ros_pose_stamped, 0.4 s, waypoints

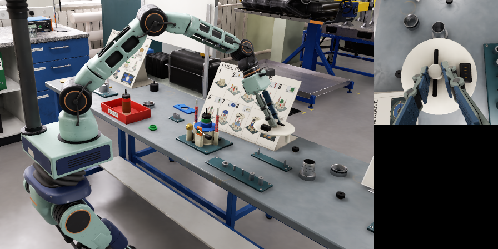R 605 -401 172, 14 -52 -84, -96 -27 0, 25. Base. Camera -539 -1217 725, 61 69 -39, 76 -65 2
pose: {position: {x: 0.6054, y: -0.4013, z: 0.1723}, orientation: {x: 0.764, y: -0.581, z: 0.223, w: 0.170}}
gripper: {position: 0.0247}
base: {forward: 0.0000, left: 0.0000, turn_left: 0.000}

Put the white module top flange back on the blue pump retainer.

pose: {position: {x: 0.5900, y: -0.3484, z: 0.2500}, orientation: {x: 0.764, y: -0.581, z: 0.221, w: 0.171}}
gripper: {position: 0.0001}
base: {forward: -0.0001, left: -0.0001, turn_left: 0.000}
